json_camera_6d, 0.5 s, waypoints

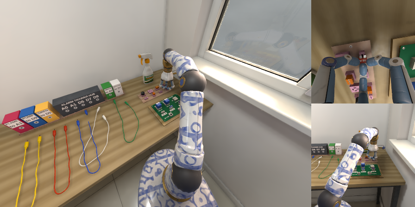R 81 -118 807, 0 70 72, -11 71 -69, 8, tips 0 -17 132, 14 9 133, -2 2 130. Camera 1398, 0 -69 -73
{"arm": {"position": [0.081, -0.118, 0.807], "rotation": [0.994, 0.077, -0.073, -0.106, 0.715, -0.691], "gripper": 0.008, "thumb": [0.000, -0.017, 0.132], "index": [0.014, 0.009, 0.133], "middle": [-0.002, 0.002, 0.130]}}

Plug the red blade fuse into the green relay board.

{"arm": {"position": [0.082, -0.113, 0.813], "rotation": [0.996, 0.068, -0.065, -0.094, 0.713, -0.695], "gripper": 0.000, "thumb": [0.000, -0.014, 0.130], "index": [0.008, 0.004, 0.128], "middle": [-0.002, 0.001, 0.129]}}
